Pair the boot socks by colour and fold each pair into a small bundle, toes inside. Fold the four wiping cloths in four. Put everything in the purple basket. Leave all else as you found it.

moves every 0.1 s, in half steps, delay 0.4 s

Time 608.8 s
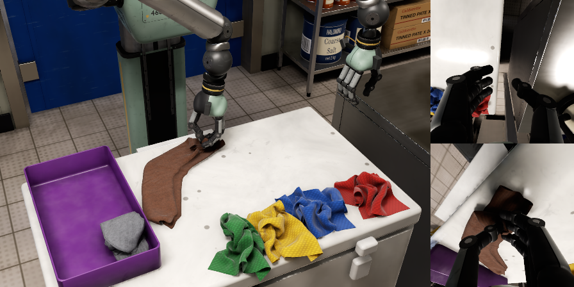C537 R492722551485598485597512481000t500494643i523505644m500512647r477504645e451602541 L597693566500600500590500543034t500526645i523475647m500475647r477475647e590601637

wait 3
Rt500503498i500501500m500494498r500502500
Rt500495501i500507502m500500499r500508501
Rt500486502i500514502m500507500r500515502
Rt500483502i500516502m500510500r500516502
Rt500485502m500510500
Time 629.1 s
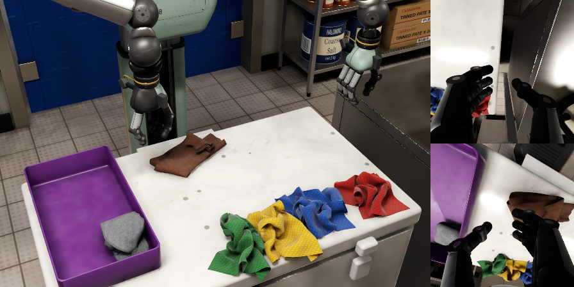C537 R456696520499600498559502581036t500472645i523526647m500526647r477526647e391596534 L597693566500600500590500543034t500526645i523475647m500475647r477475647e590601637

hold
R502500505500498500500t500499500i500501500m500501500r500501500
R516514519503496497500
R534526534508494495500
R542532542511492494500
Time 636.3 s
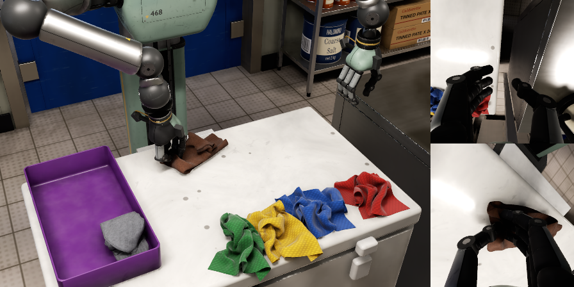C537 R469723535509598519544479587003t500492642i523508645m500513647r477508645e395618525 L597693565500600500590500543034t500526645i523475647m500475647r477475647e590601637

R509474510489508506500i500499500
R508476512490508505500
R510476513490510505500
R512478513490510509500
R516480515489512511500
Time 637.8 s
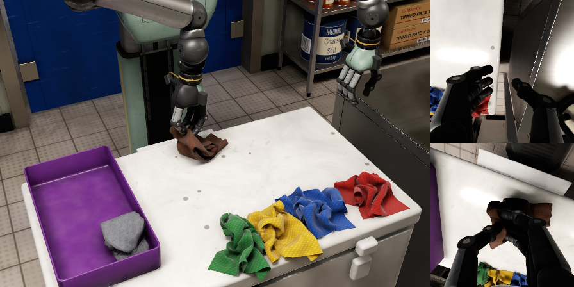C537 R481708544489599489569516570002t500492642i523507645m500513647r477507645e428600533 L597693566500600500590500543034t500526645i523475647m500475647r477475647e590601637

R519508518492514505500r500497499e555500525
R516508515492512503500i500497499
R514510514493510502500t500508497m500490497
R512512513496508500500
R510512513497506501500
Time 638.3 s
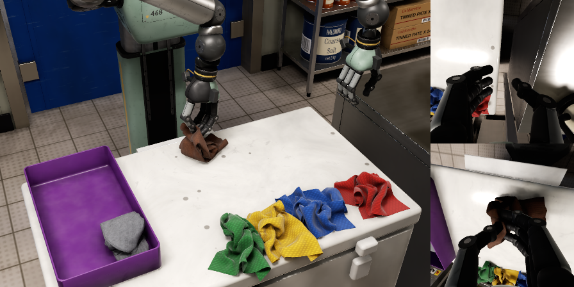C537 R486710549482597483577525559002t500493643i523507645m500513647r477507645e442598538 L597693566500600500590500543034t500526645i523475647m500475647r477475647e590601637

R509514510497506501500t500508496
R509514510496506499500
R507518509496506499500
R504514506497504501500m500489496
hold
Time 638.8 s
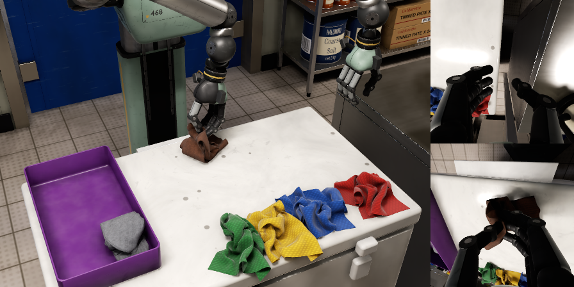C537 R490713552478596480581529551002t500493643i523506645m500513648r477506645e451601542 L597693565500600500590500543034t500526645i523475647m500475647r477475647e590601637

hold
hold
R497498501
hold
hold
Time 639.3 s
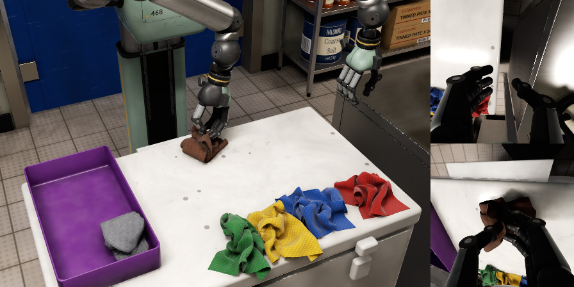C537 R492717553477595479583531547002t500493643i523506645m500513648r477506645e455604543 L597693566500600500590500543034t500526645i523475647m500475647r477475647e590601637

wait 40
R500500504505498493500
R505502508511496487500
R505502508514494486500
R506502507513494488500
R504500506507496492500
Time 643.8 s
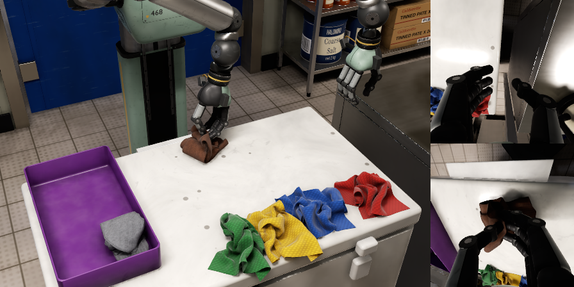C537 R492717553477595479583530548002t500494643i523506645m500513648r477506645e455604543 L597693566500600500590500543034t500526645i523475647m500475647r477475647e590601637

hold
hold
hold
hold
hold
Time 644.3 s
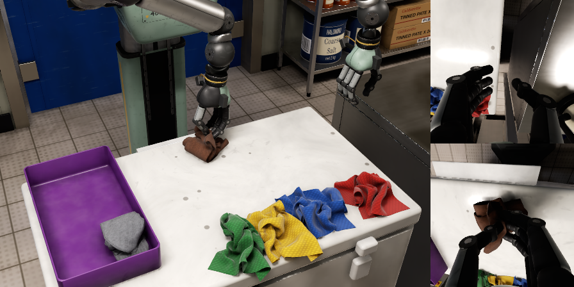C537 R494717555487598488583517554002t500494643i523506645m500513648r477506645e448605538 L597693565500600500590500543034t500526645i523475647m500475647r477475647e590601637

hold
R497498501503500499500t500507497m500489496
R499498504503500497500t500502498i500502500m500494497r500502500
R500498504503500497500t500491501i500509501m500502498r500510501
R500498504503500497500t500485502i500514502m500507499r500514502
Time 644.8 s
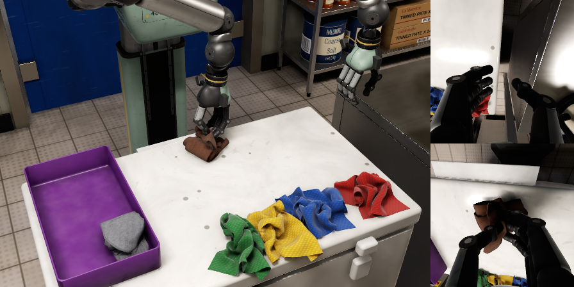C537 R495717555488598488583517554002t500494643i523506645m500513648r477506645e448605538 L597693566500600500590500543034t500526645i523475647m500475647r477475647e590601637

R501498503503500497500t500484503i500513502m500508500r500513502
R501498503503500497500t500488502m500507500
R501498503503500497500t500494501m500503500
R499498504501500496500
R499498504501500496500
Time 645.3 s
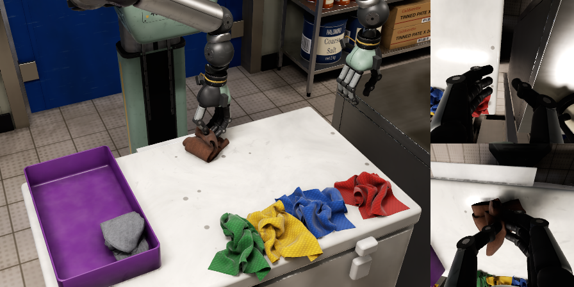C537 R495717556489599490583514554009t500488643i523513645m500515646r477513645e446605537 L597693566500600500590500543034t500526645i523475647m500475647r477475647e590601637

R500496504503500497500
hold
hold
hold
hold
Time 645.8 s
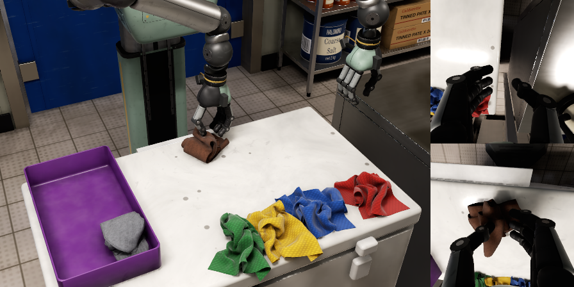C537 R496717556492599492583511554025t500478645i523521647m500521647r477521647e444606536 L597693566500600500590500543034t500526645i523475647m500475647r477475647e590601637

R504496506501498498500
R510494513501498496500
R514490514504498495500
R512486513504496495500e499490504
R507482509504496495500
R502480505503496497500t500499500i500502500m500502500r500502500
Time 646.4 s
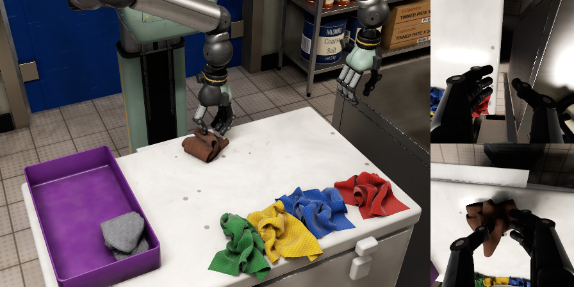C537 R497716557493600494583509555026t500477645i523521647m500521647r477521647e444606536 L597693566500600500590500543034t500526645i523475647m500475647r477475647e590601637

R501474503503496497500t500496500i500504500m500504500r500504500
R500466500503494497500r500504500
R499456497503492497500
R499452497503490497500t500499500r500501500
R499458497501490496500t500496500i500504500m500504500r500504500
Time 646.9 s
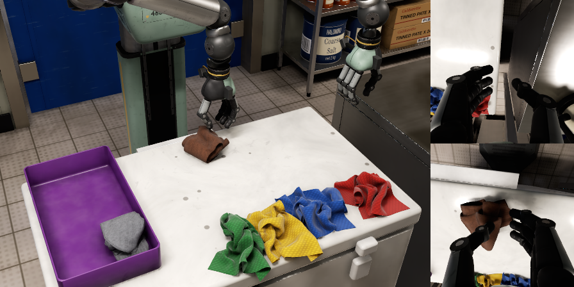C537 R500712560497600497581504558028t500476645i523522647m500522647r477522647e442603536 L597693566500600500590500543034t500526645i523475647m500475647r477475647e590601637

R498470495501488498500t500493500i500507500m500507500r500507500
R495480492502478501500t500492500i500508500m500508500r500508500
R494486489502470501500
R486490486500468500500e486484503
R479490481500468500500
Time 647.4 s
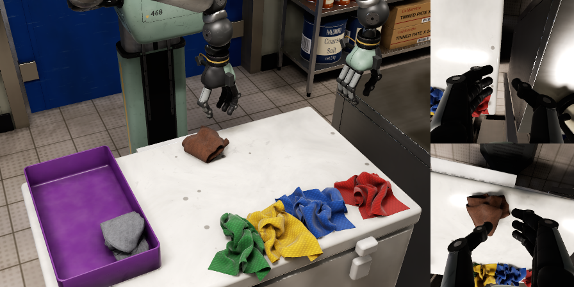C537 R501702559500600499576500565036t500473645i523526647m500526647r477526647e437598537 L597693566500600500590500543034t500526645i523475647m500475647r477475647e590601637

R472492478500468500500
R464492476501468498500
R458492471501468498500
R455492466500466500500
R452494464500468500500
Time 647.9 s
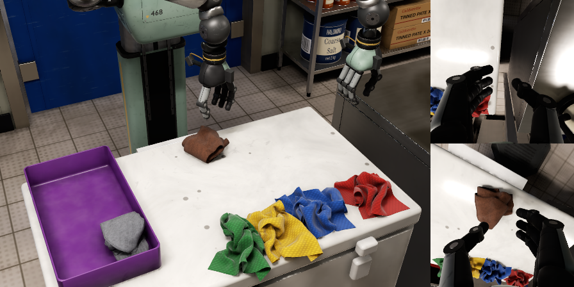C537 R498698555500600500556500583049t500466645i523533647m500533647r477533647e433594537 L597693566500600500590500543034t500526645i523475647m500475647r477475647e590601637

R445494459500468500500e449488500
R439496457500466500500
R434496455500466500500
R430496449500468500500
R428496447498468499500
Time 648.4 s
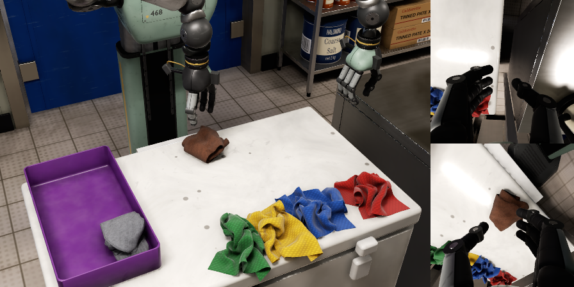C537 R486697545500600500528500596049t500466645i523533647m500533647r477533647e421592536 L597693566500600500590500543034t500526645i523475647m500475647r477475647e590601637

R425496445498468499500e427518495
R421496444500468500500e422526496
R414498439500468500500e420536497
R419498443499470502500e431532501
R447500465499480502500e461518502
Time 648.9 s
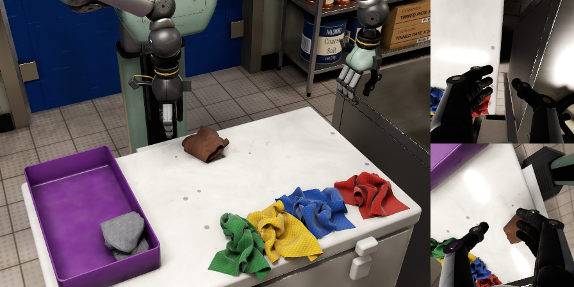C537 R468696532501600500497500600049t500466645i523533647m500533647r477533647e402591535 L597693565500600500590500543034t500526645i523475647m500475647r477475647e590601637

R483498489
hold
hold
hold
R497500501
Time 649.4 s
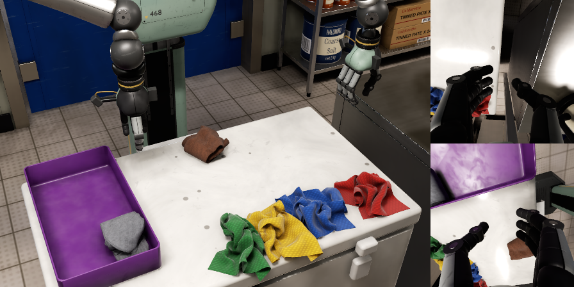C537 R450696519500600500474500596049t500466645i523533647m500533647r477533647e383598536 L596693565500600500590500543034t500526645i523475647m500475647r477475647e590601637

R501500503501492498500t500497500i500503500m500503500r500503500
R508500507500478496500t500496500i500504500m500504500r500504500
R513500509500468494500t500496500
R513500509502464494500
R513500511502464494500
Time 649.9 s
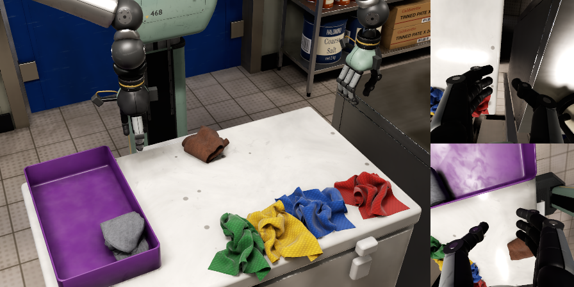C537 R451696519500600500472500596050t500465645i523533647m500533647r477533647e383598536 L597693565500600500590500543034t500526645i523475647m500475647r477475647e590601637

R515502512501464492500e498516493
R515502512501466492500e497520490
R515502512502466494500
R515502512500466494500
R516504515501466492500
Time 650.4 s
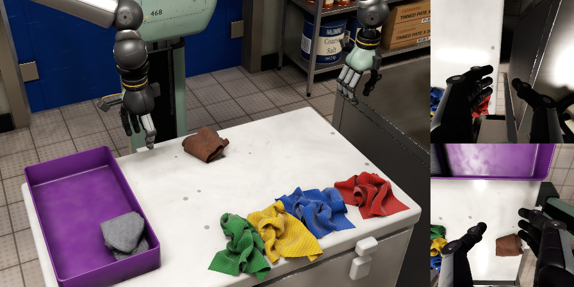C537 R455696521505600502443501582057t500462645i523537647m500537647r477537647e383599535 L597693565500600500590500543034t500526645i523475647m500475647r477475647e590601637

R514504514503466493500
R515504512502466494500
R516504513500466494500
R516504515500466494500
R516506515500466494500
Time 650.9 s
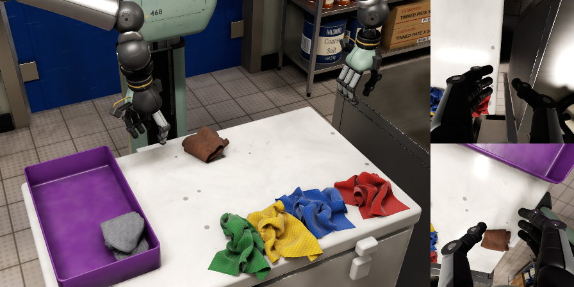C537 R459697524510599505422504562057t500462645i523537647m500537647r477537647e383601534 L597693565500600500590500543034t500526645i523475647m500475647r477475647e590601637

R518506515503464493500
R518506515501466492500e512500496
R517504517498468489500e507500498
R518504520499468487500e501506498
R519508522499468485500e500510496
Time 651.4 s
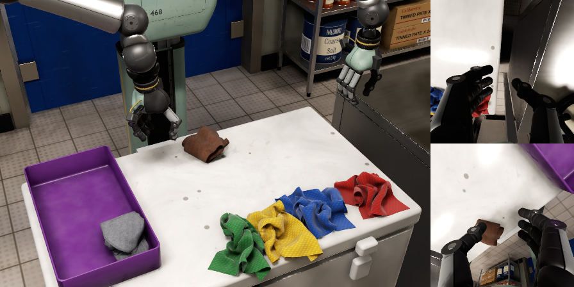C537 R465699528513599511405509530057t500462645i523537647m500537647r477537647e386602532 L597693566500600500590500543034t500526645i523475647m500475647r477475647e590601637

R519510522499468487500
R520508525497468486500
R522510526497468486500
R522510526499468485500
R520510525499468485500
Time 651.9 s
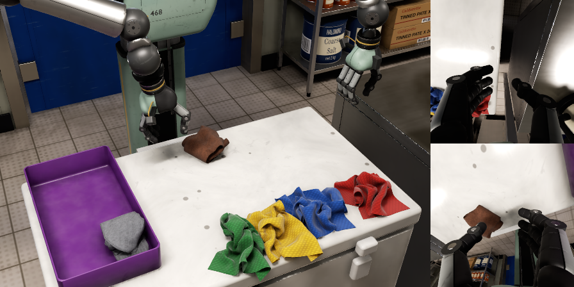C537 R470701532519597514402519503057t500462645i523537647m500537647r477537647e386603532 L597693566500600500590500543034t500526645i523475647m500475647r477475647e590601637

R518512524499468487500
R518512524497468486500
R519512522498468484500
R515512521499468485500
R512514518499466487500
